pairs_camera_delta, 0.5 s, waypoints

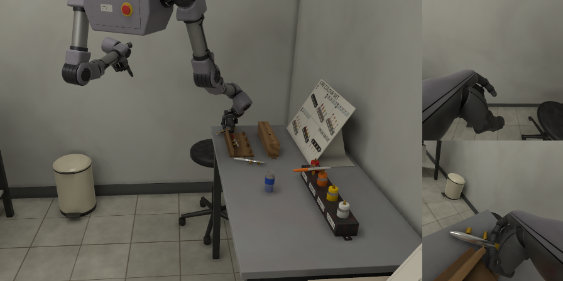R 85 -43 2086, -3 90 43, -41 -40 82, 1, tips 15 33 108, 21 53 109, 5 44 67, -11 40 59, -27 38 54. L -420 -349 2123, 41 72 55, 43 38 -82, 28, tips 15 -17 125, 23 -76 126, 5 -43 74, -11 -40 66, -27 -38 59. Base. Camera 826, 1 -91 -42

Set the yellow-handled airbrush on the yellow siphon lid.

R: position x=+1 y=-20 z=-10 rotation rx=-0.2 ry=+0.3 rz=+0.6 thumb thumb_x=+2 thumb_y=+8 thumb_z=-2 index index_x=+0 index_y=-8 index_z=-4 middle middle_x=+0 middle_y=+1 middle_z=-4 ring ring_x=+0 ring_y=+2 ring_z=-3 little little_x=+0 little_y=+1 little_z=-3 | L: position x=+0 y=+0 z=+0 grip=-1 thumb thumb_x=+0 thumb_y=+0 thumb_z=+0 index index_x=+0 index_y=+0 index_z=+0 middle middle_x=+0 middle_y=+0 middle_z=-1 ring ring_x=+0 ring_y=+0 ring_z=+0 little little_x=+0 little_y=+0 little_z=+0 | base forward=+0 left=+0 turn_left=+0.0
